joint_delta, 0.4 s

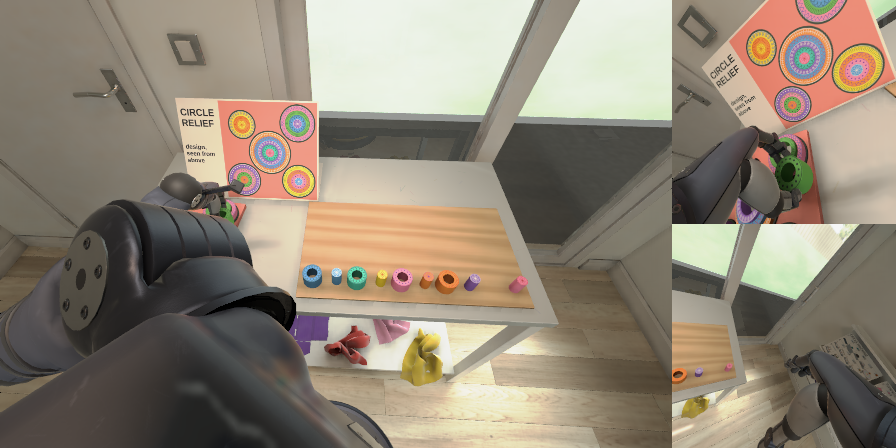R joints 91 35 -64 117 -115 105 -108, 498 -101 450, 0 0 -100, 100 0 0, 96, tips 15 -12 123, 21 106 124, 4 106 125, -13 107 122, -28 104 102. L joints -50 30 51 110 29 -59 42, 198 647 105, 0 1 -100, -47 -88 -1, 42, tips 16 -16 124, 24 -74 125, 6 -73 125, -10 -43 56, -22 -42 51. Torso joints 807. Base. Head 49 52. Camera 99 57 712, 40 47 -79, 75 -66 0

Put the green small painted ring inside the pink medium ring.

L500422613439537510408485t500479496i499511498m500509498r500501500l501500500 B500500500
